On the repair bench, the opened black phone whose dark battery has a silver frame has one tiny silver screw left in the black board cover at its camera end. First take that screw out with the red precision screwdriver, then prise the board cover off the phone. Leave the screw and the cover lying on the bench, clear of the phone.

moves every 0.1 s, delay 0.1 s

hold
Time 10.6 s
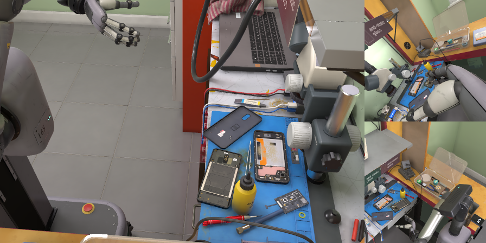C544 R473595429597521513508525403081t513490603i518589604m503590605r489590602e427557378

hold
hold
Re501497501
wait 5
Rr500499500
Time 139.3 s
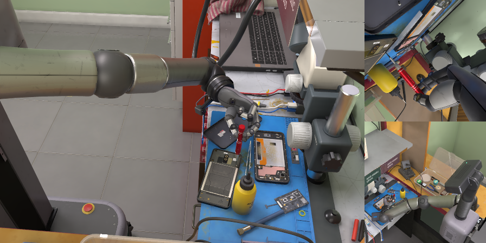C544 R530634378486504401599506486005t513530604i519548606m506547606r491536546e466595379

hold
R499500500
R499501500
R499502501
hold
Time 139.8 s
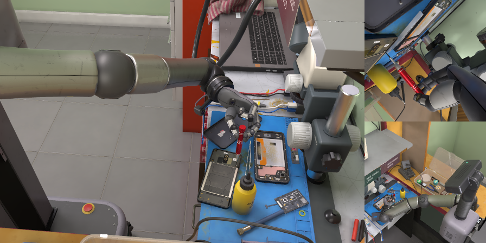C544 R530634378487504401599507487005t513530604i519548606m506547606r491536546e466594378

hold
hold
R499497500
R499495500
hold
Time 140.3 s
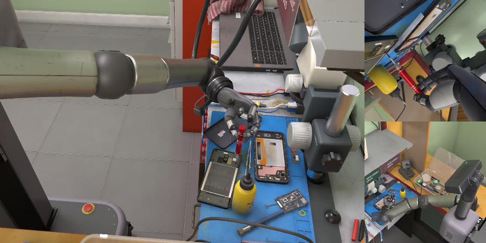C544 R530634378487504401599507488005t513530604i519548606m506547606r491536546e466594378

hold
Rt501516495i499491497m499493497
hold
hold
R499500500499500499500
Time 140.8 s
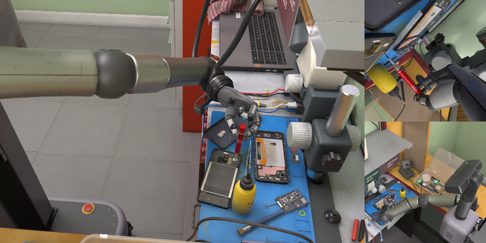C544 R530634378487504401599507488006t512530604i520548606m505548606r491536546e467594377

R499501500
R499501500499500499500
R499501500
R499501500t503517494i498492497
R499502500
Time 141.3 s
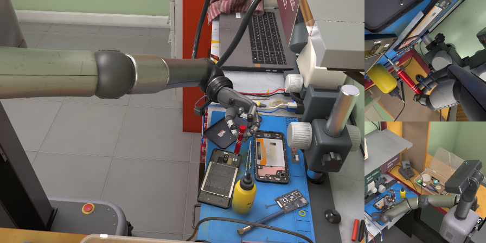C544 R530634378487503401599506487006t512530605i520548606m505548606r491536546e466595378

hold
hold
hold
R499497500
R499495500
hold
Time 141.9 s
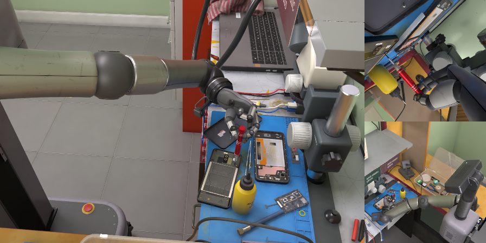C544 R530634378487503401599506488006t512530605i520548606m505548606r491536546e466595378

R500497500
hold
hold
R499500501
hold
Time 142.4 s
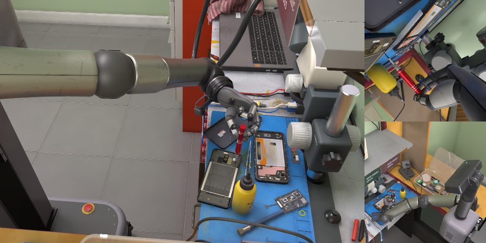C544 R530634378487503401599506487006t512530605i520548606m505548606r491536546e466594378

hold
hold
R499499500499500498500
R499499500499500497500
R499499500499500497500
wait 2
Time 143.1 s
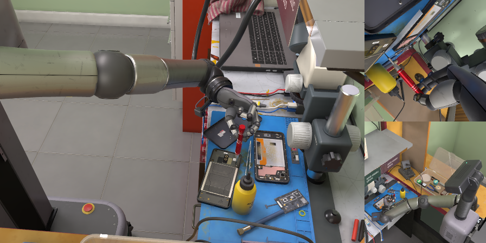C544 R530634378487502401599503487006t512530605i520548606m505548606r491536546e466595378

hold
R500500500
R500500500499500499500
hold
R500500501
R500501501
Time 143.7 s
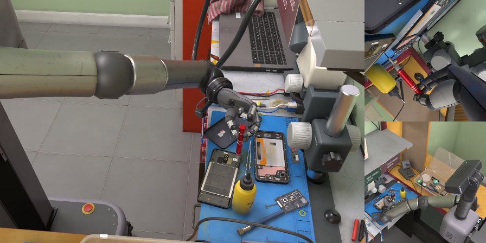C544 R530634378487502401599502487006t512530605i520548606m505548606r491536546e465596379

R499502500
Rt504516494m499492496
hold
hold
hold
R500497500
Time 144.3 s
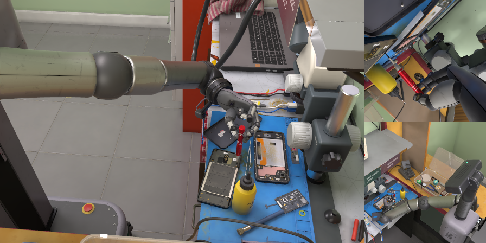C544 R530635378487502401599502487006t513530605i520548606m504548606r491536546e465596379

R500495500
hold
R499498501
hold
hold
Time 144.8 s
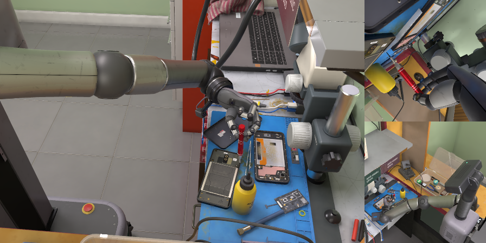C544 R531634378487502401599502487006t514530605i520548606m504547606r491536546e465596379

hold
hold
R499499500501500503500
R499499500502500506500t502517494m500493497
hold
hold
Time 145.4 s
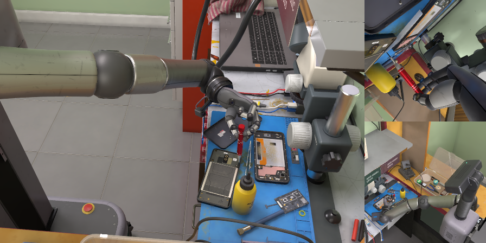C544 R530634378487502401599506487006t513530605i520548606m504547606r491536546e466594378

hold
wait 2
R498500500500500499500
hold
R498501500
R499501500
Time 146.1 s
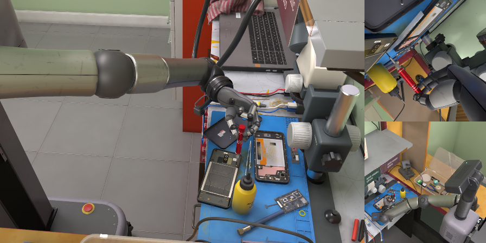C544 R530634378487503401599507488006t513530605i520548606m505547606r491536546e466594378

R499502500
hold
hold
hold
R500502500
R500503500
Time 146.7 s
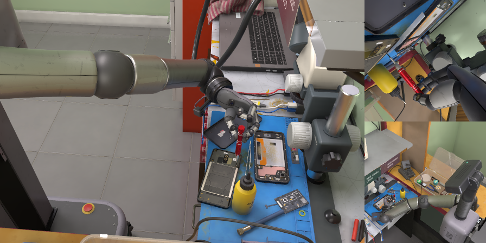C544 R530635378487503401599507487006t513530605i520548606m505547606r491536546e466595378

R500503500500498500500
R499503501500495500500
R498503501500491500500
R497502500500487500500
R497502500500485500500
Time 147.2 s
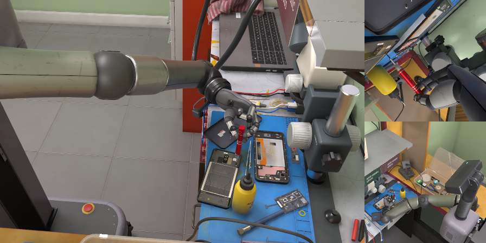C544 R530635378493502400600506493006t512530605i520548606m504548606r491536546e468593374

R496502499500484501500
R496502499501483501500
R496502499501483501500e508487472
R496502500500483501500
R496502500500483500500
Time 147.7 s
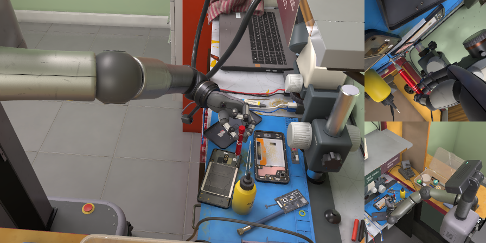C544 R530635378516502401599506516006t512530605i520548606m504548606r491536546e472586363

R496502500500482500500
R497502499500482501500
R497502499500483501500
R497502499500483501500
R497502499500483500500
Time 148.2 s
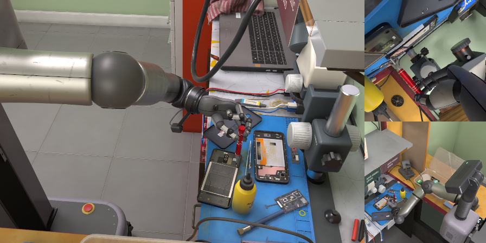C544 R530635378539502408592506539006t512530605i520548606m504548606r491536546e474581356

R496503498500483501500
R497503498500482501500
R497502498500482501500
R497502499500482501500
R497502498500483501500e499490484
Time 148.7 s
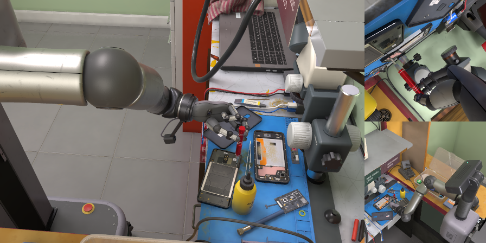C544 R529635378560502420580506560006t512530605i520548606m504548606r491536546e474575349

R497503499500483501500
R497503498500483500500
R497503498500482500500
R497502498500482501500
R498502498500482501500
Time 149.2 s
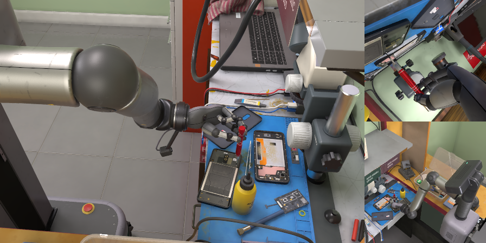C544 R529635377577501436564506577006t512530605i520548606m504548606r491536546e473570343

R498502497500483501500
R498503497500483501500e496491483
R498503497500483501500
R498503498500482501500
R498503498500482501500t505517493
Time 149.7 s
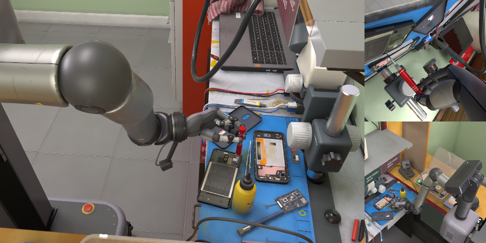C544 R529635377590501456544506590006t512530605i520548606m504548606r491536546e472566338

R498503498500482501500
R498503498500483501500
R498503497499483501500
R498503497499483501500
R499502497500482501500
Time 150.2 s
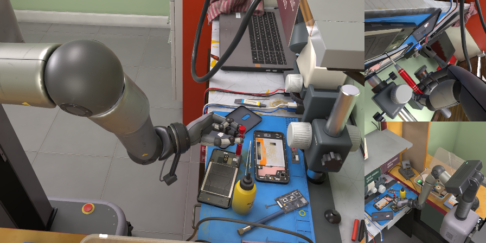C544 R529635377598501479521506598005t512530604i520548606m504548606r491536546e470563334

R499502497500482501500
R500503497500482501500
R500503497499482500500
R499503497499483501500
R499503497499483501500
